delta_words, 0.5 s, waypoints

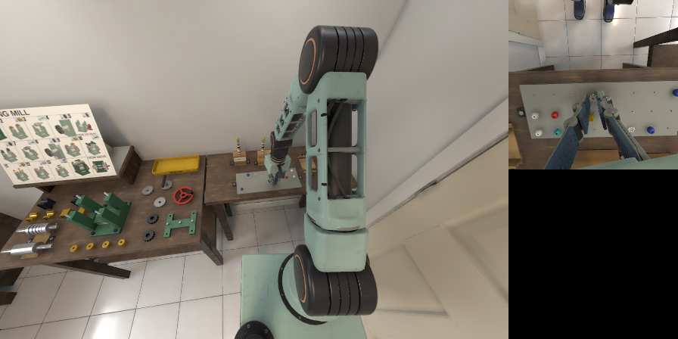R 97 697 470, 0 100 1, -93 0 -36, 15. Base. Camera 733, 0 79 62, 100 0 0

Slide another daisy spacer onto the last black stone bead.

R right 24 up 144 away 119 tipaway 0 close 4 B500500500
